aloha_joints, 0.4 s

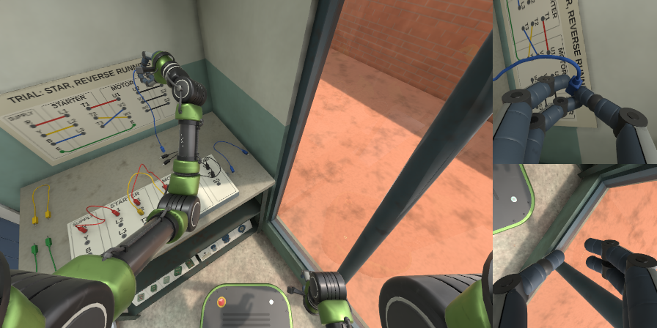R joints -2 -48 129 4 -96 11, 195 -221 695, 43 -6 -90, 89 -16 43, 24, tips 0 -21 145, 12 20 147, -12 20 146. L joints -7 37 97 -74 -49 -157, 752 343 1216, 49 80 -33, 50 5 86, 0, tips 0 8 143, 12 -13 148, -12 4 143. Torso joints 553. Base. Head 0 53. Camera 107 0 1551, 60 0 -80, 0 -100 0
[-0.115, 0.647, 1.694, -1.284, -0.854, -2.742, 0.00, 0.000, 0.008, 0.143, 0.012, -0.013, 0.148, -0.012, 0.004, 0.143, -0.027, -0.833, 2.256, 0.063, -1.668, 0.199, 0.19, 0.000, -0.021, 0.145, 0.012, 0.020, 0.147, -0.012, 0.020, 0.146, 0.553, 0.000, 0.000, 0.000, 0.000, 0.921]

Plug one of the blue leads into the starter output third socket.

[-0.115, 0.647, 1.694, -1.284, -0.854, -2.742, 0.00, 0.000, -0.003, 0.138, 0.012, 0.002, 0.142, -0.012, 0.008, 0.141, -0.027, -0.833, 2.256, 0.063, -1.668, 0.199, 0.19, 0.000, -0.021, 0.145, 0.012, 0.020, 0.147, -0.012, 0.020, 0.147, 0.553, 0.000, 0.000, 0.000, 0.000, 0.921]
